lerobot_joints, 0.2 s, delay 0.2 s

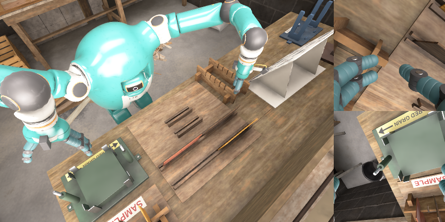R joints 34 138 12 103 -51 107 143, 349 -399 289, -11 -26 -96, 46 84 -28, 126, tips 0 -75 146, 12 74 147, -12 74 147. L joints 113 74 -67 96 -78 100 -18, 525 250 135, 0 0 -100, 38 -92 0, 26, tips 0 21 144, 12 -22 145, -12 -22 146. Torso joints 392. Base. Camera 714 -305 742, -44 36 -82, 71 70 -7
{"right_j1.pos": 33.6, "right_j2.pos": 137.9, "right_j3.pos": 11.9, "right_j4.pos": 103.2, "right_j5.pos": -51.1, "right_j6.pos": 107.3, "right_j7.pos": 143.5, "right_grip.pos": 100, "right_thumb_x.pos": 0.0, "right_thumb_y.pos": -74.9, "right_thumb_z.pos": 145.6, "right_index_x.pos": 11.5, "right_index_y.pos": 73.6, "right_index_z.pos": 146.7, "right_middle_x.pos": -11.5, "right_middle_y.pos": 73.6, "right_middle_z.pos": 146.7, "left_j1.pos": 112.5, "left_j2.pos": 74.3, "left_j3.pos": -66.6, "left_j4.pos": 96.2, "left_j5.pos": -77.6, "left_j6.pos": 100.3, "left_j7.pos": -18.1, "left_grip.pos": 21, "left_thumb_x.pos": 0.0, "left_thumb_y.pos": 21.1, "left_thumb_z.pos": 143.9, "left_index_x.pos": 11.5, "left_index_y.pos": -21.8, "left_index_z.pos": 145.3, "left_middle_x.pos": -11.5, "left_middle_y.pos": -22.4, "left_middle_z.pos": 145.5, "t1.pos": 391.7, "forward.pos": 0.0, "left.pos": 0.0, "turn_left.pos": 0.0}

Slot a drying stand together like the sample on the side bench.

{"right_j1.pos": 33.6, "right_j2.pos": 137.9, "right_j3.pos": 11.8, "right_j4.pos": 103.2, "right_j5.pos": -51.1, "right_j6.pos": 107.3, "right_j7.pos": 143.5, "right_grip.pos": 100, "right_thumb_x.pos": 0.0, "right_thumb_y.pos": -74.9, "right_thumb_z.pos": 145.6, "right_index_x.pos": 11.5, "right_index_y.pos": 73.6, "right_index_z.pos": 146.7, "right_middle_x.pos": -11.5, "right_middle_y.pos": 73.6, "right_middle_z.pos": 146.8, "left_j1.pos": 116.4, "left_j2.pos": 64.0, "left_j3.pos": -68.3, "left_j4.pos": 85.5, "left_j5.pos": -79.7, "left_j6.pos": 101.3, "left_j7.pos": -0.5, "left_grip.pos": 23, "left_thumb_x.pos": 0.0, "left_thumb_y.pos": 23.8, "left_thumb_z.pos": 145.4, "left_index_x.pos": 11.5, "left_index_y.pos": -22.8, "left_index_z.pos": 146.7, "left_middle_x.pos": -11.5, "left_middle_y.pos": -22.6, "left_middle_z.pos": 146.9, "t1.pos": 391.8, "forward.pos": -0.1, "left.pos": 0.2, "turn_left.pos": 0.0}
